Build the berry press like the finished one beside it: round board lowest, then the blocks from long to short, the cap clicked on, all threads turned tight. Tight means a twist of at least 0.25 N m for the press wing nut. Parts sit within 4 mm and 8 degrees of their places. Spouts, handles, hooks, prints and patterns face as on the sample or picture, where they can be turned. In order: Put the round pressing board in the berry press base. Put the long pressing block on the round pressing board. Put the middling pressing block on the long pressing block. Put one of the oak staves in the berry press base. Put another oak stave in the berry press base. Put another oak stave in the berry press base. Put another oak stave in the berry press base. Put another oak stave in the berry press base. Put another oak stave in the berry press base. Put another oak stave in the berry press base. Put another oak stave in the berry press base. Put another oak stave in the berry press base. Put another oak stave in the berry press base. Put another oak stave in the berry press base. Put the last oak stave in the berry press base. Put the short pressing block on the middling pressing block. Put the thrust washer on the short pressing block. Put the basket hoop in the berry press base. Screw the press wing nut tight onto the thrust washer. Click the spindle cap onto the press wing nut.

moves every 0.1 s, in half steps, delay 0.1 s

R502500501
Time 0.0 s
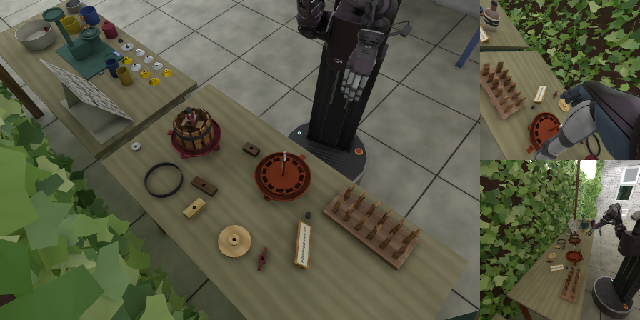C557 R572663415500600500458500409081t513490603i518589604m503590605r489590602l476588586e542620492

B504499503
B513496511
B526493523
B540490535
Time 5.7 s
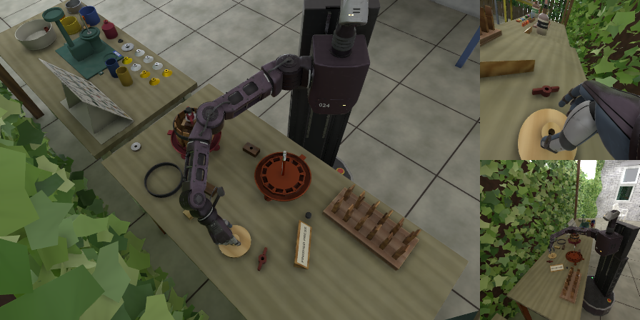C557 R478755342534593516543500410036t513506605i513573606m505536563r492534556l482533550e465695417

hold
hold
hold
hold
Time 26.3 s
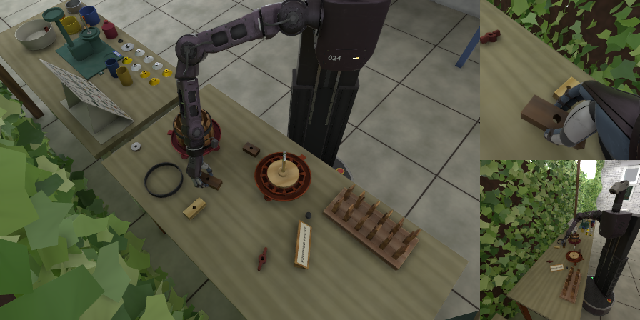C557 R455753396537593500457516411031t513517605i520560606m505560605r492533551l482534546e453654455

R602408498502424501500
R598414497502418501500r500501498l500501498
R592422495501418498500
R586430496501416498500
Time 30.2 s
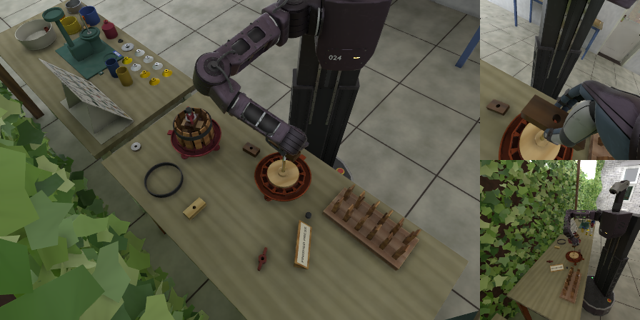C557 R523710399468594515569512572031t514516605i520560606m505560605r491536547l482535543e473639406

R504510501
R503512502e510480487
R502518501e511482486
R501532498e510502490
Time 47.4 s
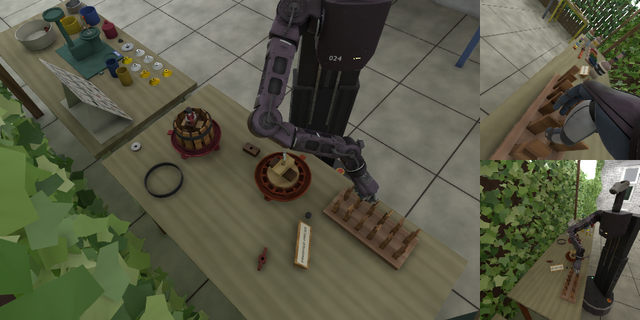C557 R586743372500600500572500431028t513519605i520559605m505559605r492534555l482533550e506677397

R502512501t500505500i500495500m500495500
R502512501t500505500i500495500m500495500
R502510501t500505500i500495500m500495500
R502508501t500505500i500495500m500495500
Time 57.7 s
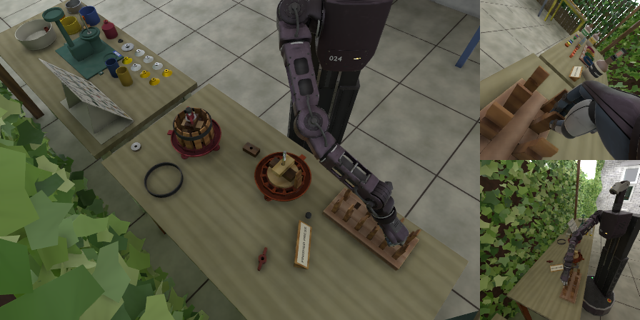C557 R600745335500600500571500430003t512531604i520546605m506547605r491534551l482533546e538676394

R483418492500504500500
R453408482503508500500r500501498l500501498
R420412476506514499500
R391428481507518501500e402456493
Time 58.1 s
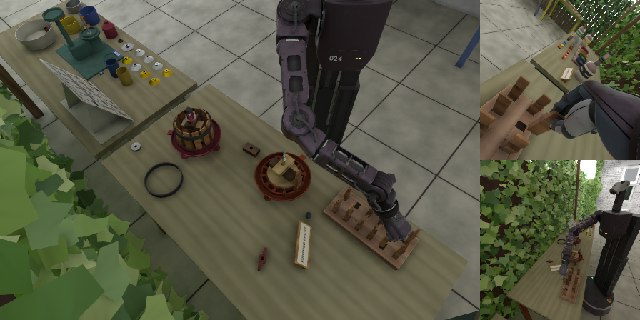C557 R593729333500600501569501427003t512531604i521546606m506548605r492534549l482534544e528670390

R378446491508520499500e396462503
R371464506510520500500r500501499l500501499
R370476521510520500500
R371488539510520500500
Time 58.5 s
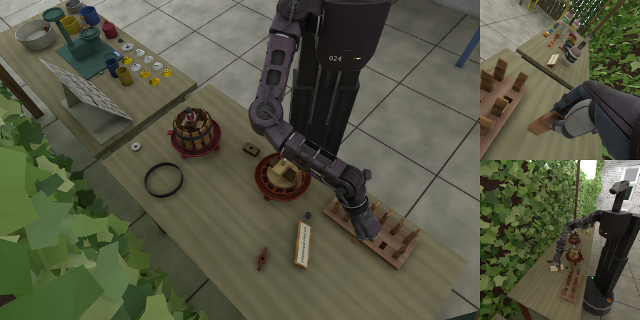C557 R568719331501600507558505419003t512531604i521546606m506548605r492535548l482535543e507662390

R376496553508520499500
R388504570510520497500e397492564
R397510584510522497500e402494574
R413518600510522497500e412498581
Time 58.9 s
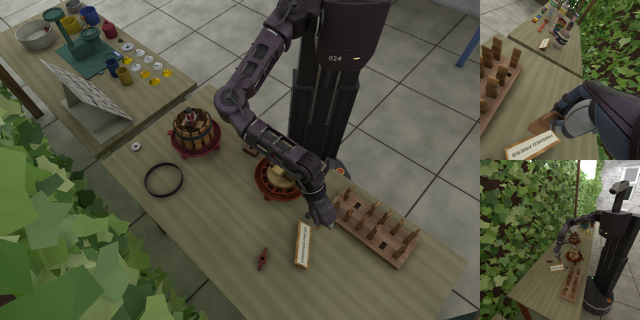C557 R543718343504599512546509411003t512531604i521546606m506548605r492536547l482535543e484661401

R427524611508520499500t504516495r500501499e423502587
R445528617508520499500e436504587
R459532618510520497500e446502582
R477530596507514498500
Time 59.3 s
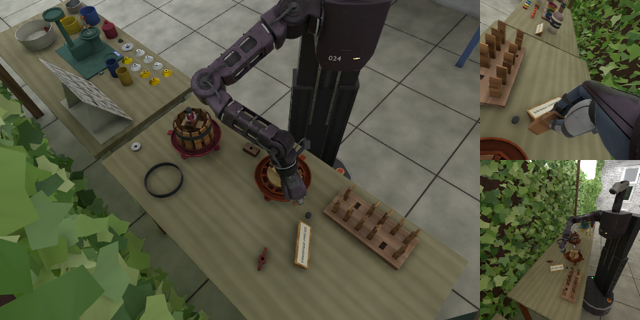C557 R529723365508598517532514406004t513531605i521546606m506547605r492536547l482535543e468661418

R487526569506508499500
R496518538
R499512514503502500500
R502506501
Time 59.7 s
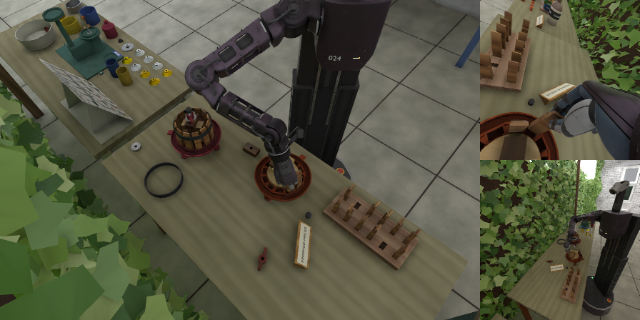C557 R526727377510598519527516405004t513531605i521546606m506547605r492536547l482535543e462662428

hold
hold
hold
R502500501503502500500
R499504504504504498500
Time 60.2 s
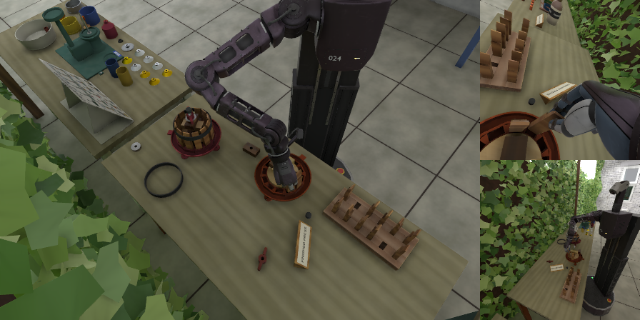C557 R526728377510598520526517405004t513531605i521546606m506547605r492536547l482535543e462662429

R496508505507506498500
R496510505507506498500
R500510503
R501508498
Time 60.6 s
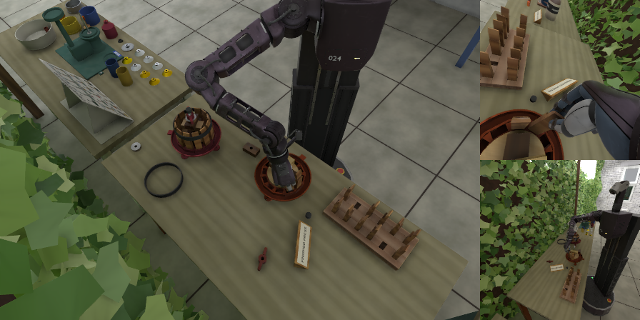C557 R525730378512596524523520405004t513531605i521546606m506547605r492536547l482535543e462662429

R499506494
R498504493
R496504495
R500504500496500502500
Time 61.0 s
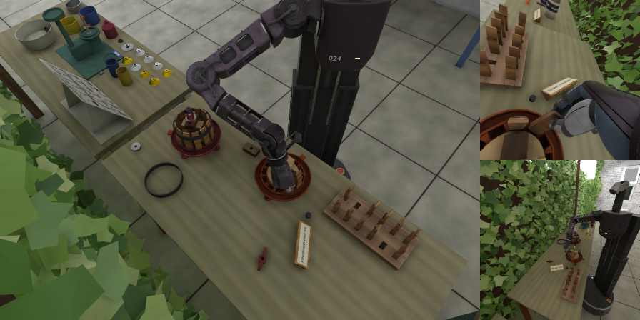C557 R524731377512596524523520405004t513531605i521546606m506547605r492536547l482535543e462663428

R504504508492500504500
R506504512488498506500
R507504513488498506500
R509504512489498504500
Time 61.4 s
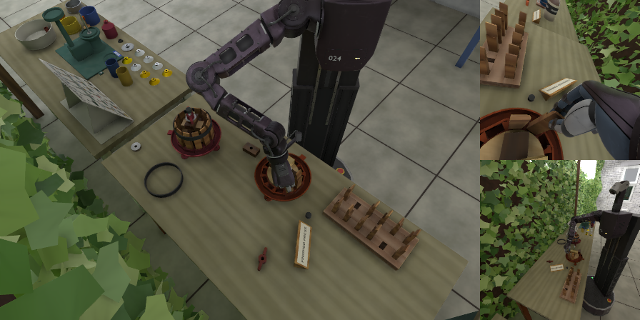C557 R524732378510598518523515404004t513531605i521546606m506547605r492536547l482535543e462664430

R507506511489500504500
R507506511489500504500
R506506512489500504500
R507506511491500505500
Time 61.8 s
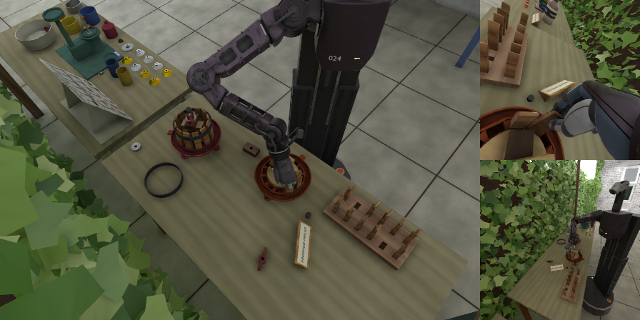C557 R525733380507599511523509403004t513531605i521546606m506547605r492536547l482535543e462666432

R509508512491500505500
R510506510491500505500
hold
Rt503516493m499493497
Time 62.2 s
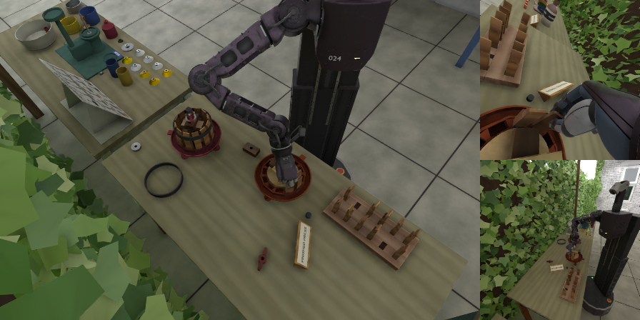C557 R526735382503600504523503403004t513531605i521546606m506547605r492536547l482535543e463668434

hold
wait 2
R502500501t502512496i498493498m499495498
R502502501t501504499i499498499m500498499
Rt500499500i500501500m500501500
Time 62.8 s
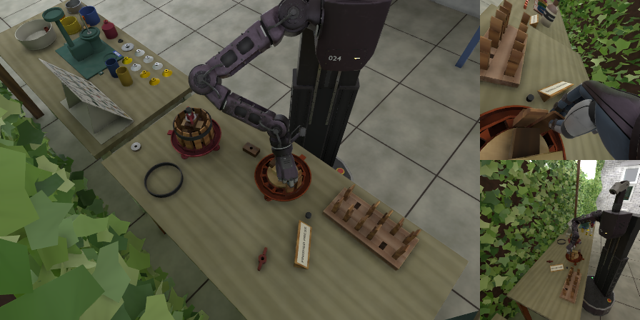C557 R526735382503600504523503403004t513531604i521547606m506548605r492536547l482535543e463669434

R502500501t500497500i500503500m500503500
R502490501t500495500i500505500m500505500
R503476500t500494500i500508499m500506500r500498503l500499503
R507454498t500497500i500505499m500504500r500499503
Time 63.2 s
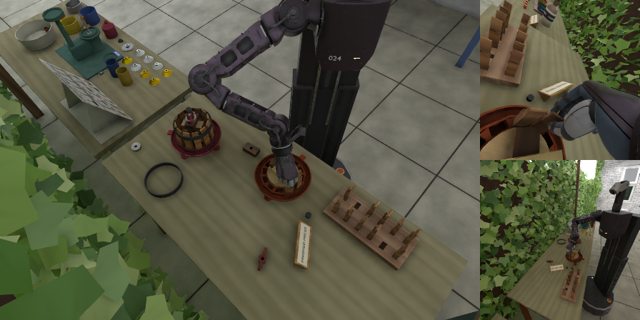C557 R526734382503600504523503403012t513526605i520550606m506551605r492536547l482535543e463669434

R516438492500496500500r500498506l501498505
R549438472499488502500r500500504l500500503e514486453
R584450451499480502500r500500502e540502419
R606462435499476502500i499499500r500500502l500500501e561512401
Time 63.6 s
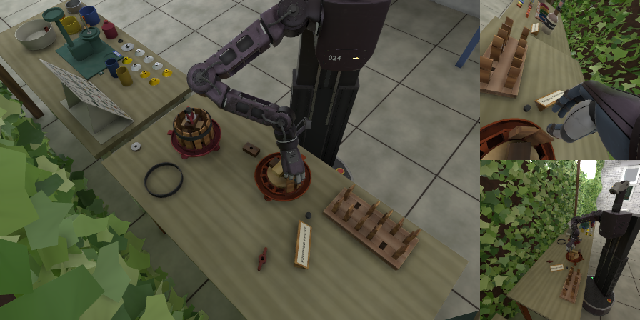C557 R532723379503600503528503404017t513524605i520554605m506554605r492535553l482534548e463665430

R614472431499474502500l500500501e573512402
R615482433497472500500e582508407
R614490434497472500500m499500500r500500501l500500501e588504416
R614496434497472500500r500499502l501499502e593502423
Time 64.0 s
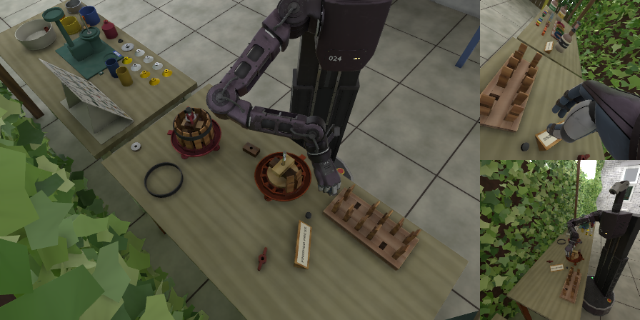C557 R555718365501600503546502411017t513524605i520554605m506554605r492534554l481534549e478667410

R614502434497472500500e598500432
R611516434496472502500e602502443
R610528436494474501500e607506454
R598554442496476499500
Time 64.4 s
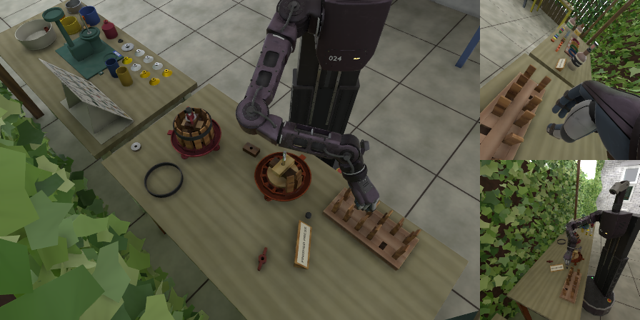C557 R578719351500600502562502422017t513524605i520553605m505554605r492533556l482533550e498667395

R582576452497480500500
R550592471497486500500
R524596488
R504582498
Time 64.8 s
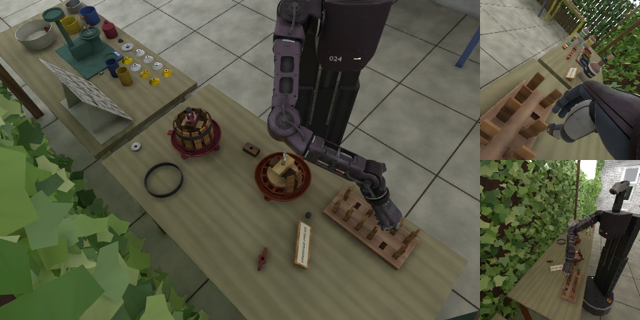C557 R592735343499600500572501430017t513524605i520553605m505554605r492533556l482533550e519672391

R499558502498500499500
R499530502
R500512503
hold
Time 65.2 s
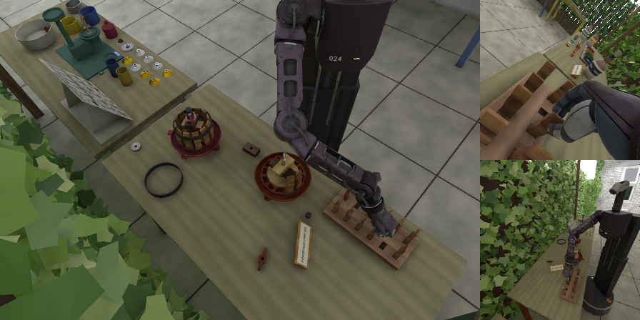C557 R593745343500600500572500431017t513524605i520553605m505554605r492533556l482533550e524678394

hold
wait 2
R502508501t499505500i500496500m500495500
R502516501
R502514501t500505500i500496500m500495500
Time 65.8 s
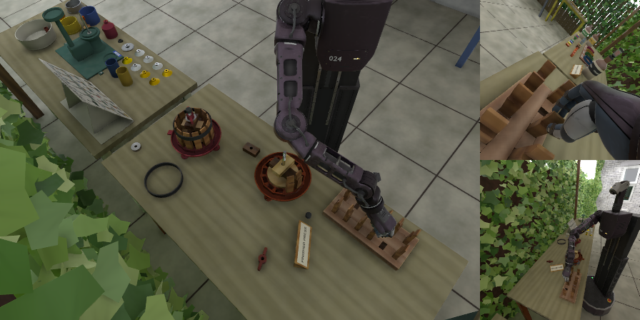C557 R592745343500600500572500430015t513525605i520553605m505553605r492533556l482533550e524679394

Rt500505500i500495500m500495500
Rt500505500m500495500
Rt500500499i500495500m500499500
Rt501506498i500498499m500498499r500500499l500500499
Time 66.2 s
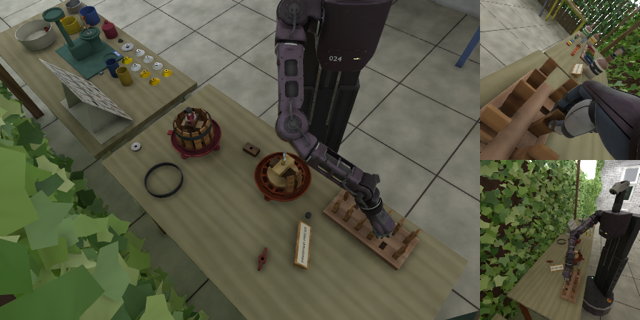C557 R593747343500600500572500430006t512529605i520548606m505548606r492533556l482533550e525679395

Rt501513495i499496498m500496497r500500498l500500498
Rt502518493i499495497m500493496r500500497
R500490503t502516494l501500498
R500472503i498493498r500500497l501500498
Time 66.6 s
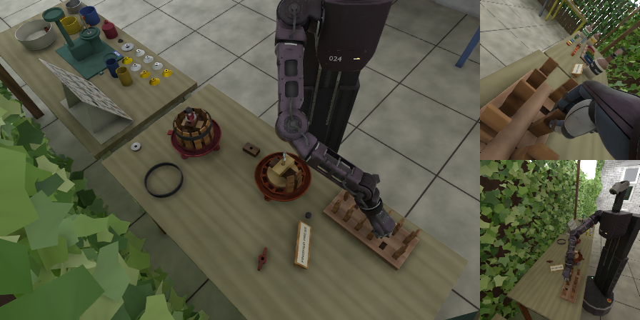C557 R593747343500600500572500430004t513531604i520548605m505548605r492533554l482533549e525679395

R500446500i498493497e479470484
R498422499500498500500r500500498l500500498
R488400496500494500500r500500498l500500498
R471384492498488499500
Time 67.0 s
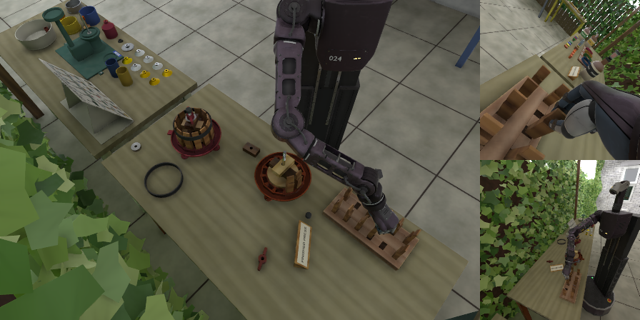C557 R592737342500600499572500431004t513531604i519548605m506548605r492533551l483533547e521674392

R446380491496482499500r500500498l500501498
R421392494496476499500
R399416503494472498500
R383438513492468497500r500501499l500501499e390456534
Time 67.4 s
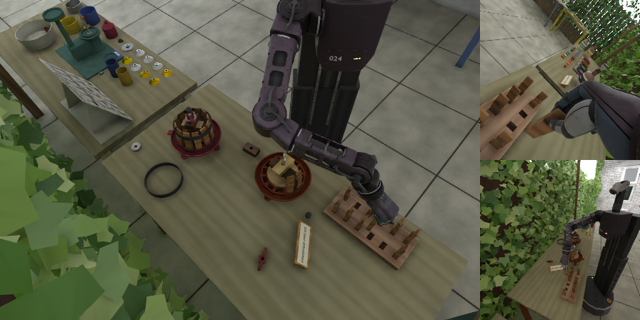C557 R582715340501600497579498439004t513531604i519548605m506548605r492533549l482534544e507662390

R374460526492466497500
R371478536494464495500
R371496549494464495500
R374508559494464495500t501514495r499501499l500501499
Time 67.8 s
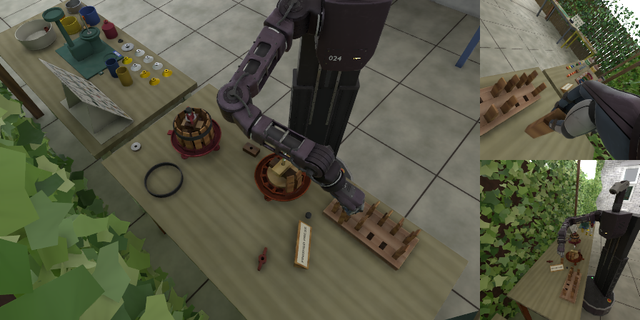C557 R557706344505600492591493459004t513531604i519548605m506548605r492534548l482534543e484656399

R379518565494464495500
R384524572495464494500
R392530578495466494500
R395534583495466494500r500501499e450500585
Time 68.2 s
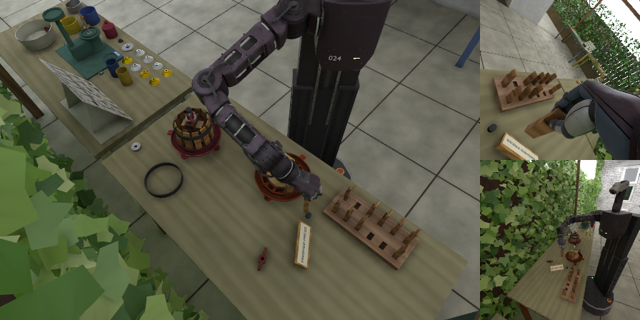C557 R532708357511599489598487483004t513531604i519548605m506548605r491535547l482535543e468658416

R400540590495466494500e456494583
R407542597495466494500
R420546603498466493500
R434548605498468493500
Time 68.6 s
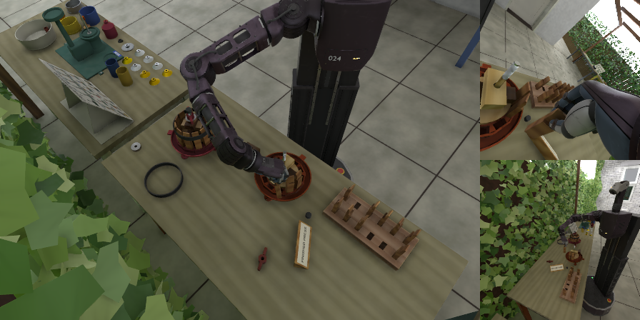C557 R512716374518598488598482507004t513531604i519548605m506548605r491536547l482535542e459657433

R451550596499472494500
R474544573500482497500
R490534545501490498500
R500520520
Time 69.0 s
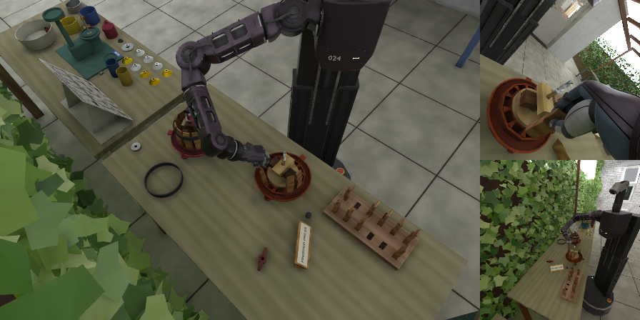C557 R501725393524597491594479526004t513531604i519548605m506548605r491536547l482535542e455657444

R502510504
R503504500
hold
hold
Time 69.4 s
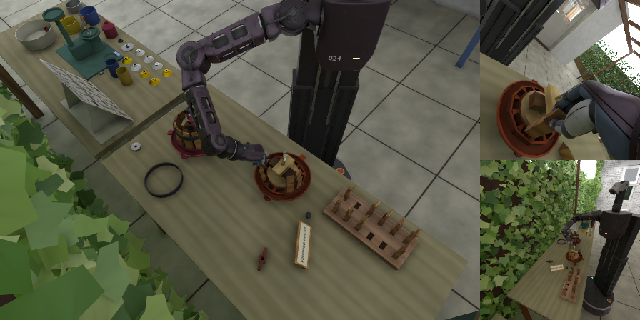C557 R501728395525596492594478527004t513531604i519548605m506548605r491536547l482535542e455658445

hold
R504500501497500500500
R507504501
R509508502497500500500
R510510500497498500500
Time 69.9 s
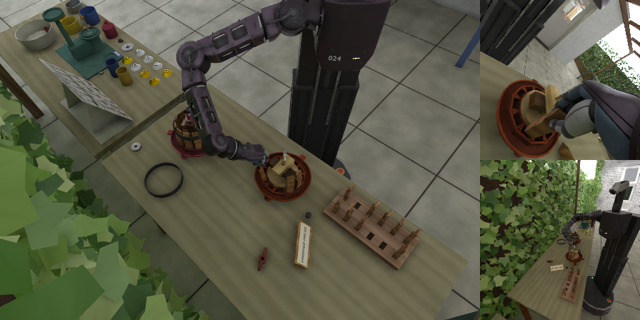C557 R502728395525596491594478527004t513531604i519548605m506548605r491536547l482535542e455658445

R507510501
R502510501i499493498m499492496
R498506503
R496504505
